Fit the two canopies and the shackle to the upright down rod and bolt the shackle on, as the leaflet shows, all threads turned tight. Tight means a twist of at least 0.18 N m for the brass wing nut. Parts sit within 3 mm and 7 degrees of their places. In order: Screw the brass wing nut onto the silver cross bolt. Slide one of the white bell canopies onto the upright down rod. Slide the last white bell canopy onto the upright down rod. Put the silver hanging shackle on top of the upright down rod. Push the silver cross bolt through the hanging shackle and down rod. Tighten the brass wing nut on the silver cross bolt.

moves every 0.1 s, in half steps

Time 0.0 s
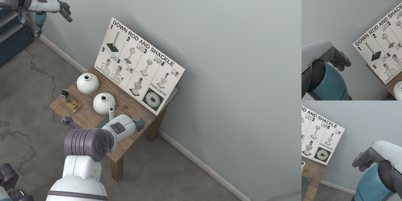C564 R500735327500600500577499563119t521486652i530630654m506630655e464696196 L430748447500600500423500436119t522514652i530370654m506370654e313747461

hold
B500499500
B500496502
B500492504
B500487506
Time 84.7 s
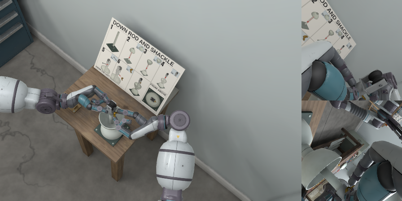C564 R500784366419503558444522420004t521541654i524575655m509554592e539789249 L486786376582499443443500418000t522454653i525429654m509444579e318760378

R499504502404498581500i500498500
R499504502404500581500i500498499
R499502502403500583500t502501499
R500504500403500583500i500498499
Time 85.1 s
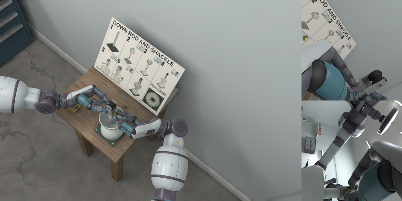C564 R499785367419497559454441434003t521541654i524575655m509554592e531798249 L485786376582499443443500418000t523454653i525429654m509444579e318760378

R500504500403500583500t501501499
R501504498403502583500
R500504497404502584500
R500504497405502583500i500499500
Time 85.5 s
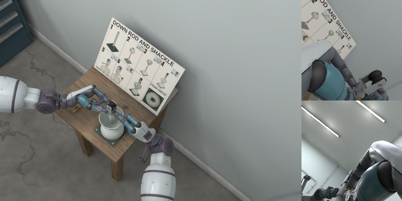C564 R499785367422494562500400491002t522541653i524574655m509554592e527808231 L485786376582499443443500418000t522454653i525429654m509444579e318760378

R500504497430502562500
R500504497466504532500t501502500
R500504500491504511500
R502504501
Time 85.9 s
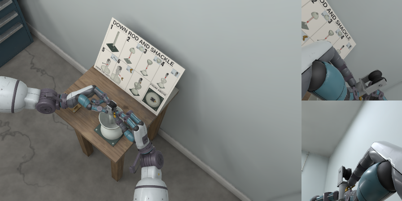C564 R499786367424493565527406521002t521542653i524574655m509554592e526811218 L486786376582499443443500418000t523454653i525429654m509444579e318760378

hold
R503500500510500491500
R507498498545500465500
R511498496578500437500
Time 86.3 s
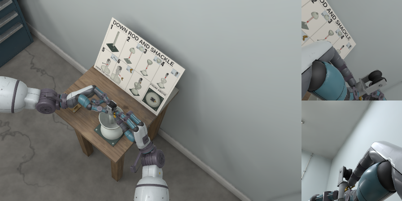C564 R500785366424492565518402510001t522542653i524574655m509554592e526811222 L486786376582499443443500418000t522454653i525429654m509444579e318760378

R512498495594500424500i500500501
R514498493596498419500t500499500i500501500
R512496492596498419500t499499500
R514496493596498419500
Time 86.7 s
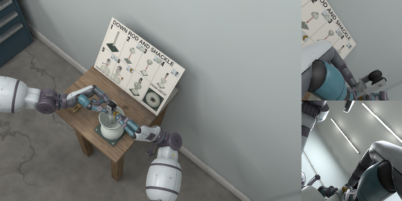C564 R502785365421493561467421448002t522542653i524574655m509554592e529803242 L486786376582499443443500418000t522454653i525430654m509444579e318760378

R508496496596498419500
R504496498595498417500
R501496498595498417500
R501496498595498417500
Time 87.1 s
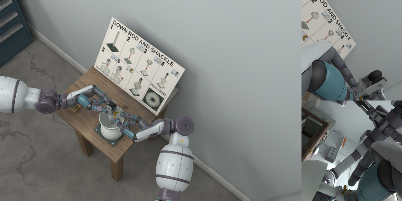C564 R503785364419497558443485419002t522542653i524574655m509554592e536793249 L486786376582499443443500418000t522454653i525430654m509444579e318760378

R500494497595500417500
R500496497595500417500
R500496497595500420500
R500498497595500420500
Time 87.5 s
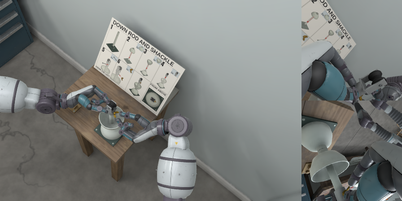C564 R503785364419505559464574444002t521542653i524574655m509554592e542789239 L486786376582499443443500418000t522454653i525429654m509444579e318760378

R498500496596502421500
R493500499586502431500
R482498509553502458500
R478498518508504494500
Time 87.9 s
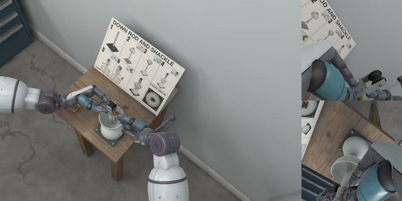C564 R502785364422508562504600492002t521542653i524574655m509554592e543791225 L486786376582499443443500418000t522454653i525429654m509444579e318760378

R483502517458504535500
R495502509421502564500
R502500504404500579500
R503500503401498582500
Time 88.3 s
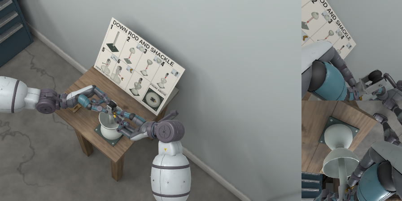C564 R499784366421507561472584454003t520542653i524575655m509554592e542789238 L485786376582499443443500418000t523454653i525429654m509444579e318760378

R500502503402498580500
R502502504402498580500t502500500
R500502503402498580500
R500504503401498582500
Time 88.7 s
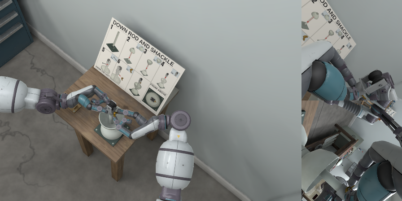C564 R499784367418502558443513419003t521541653i524575655m509554592e537791250 L486786376582499443443500418000t523454653i525429654m509444579e318760378

R500504503403498583500
R499504502403500583500t502501500
R500504500404500581500
R498504499403500583500i500498500
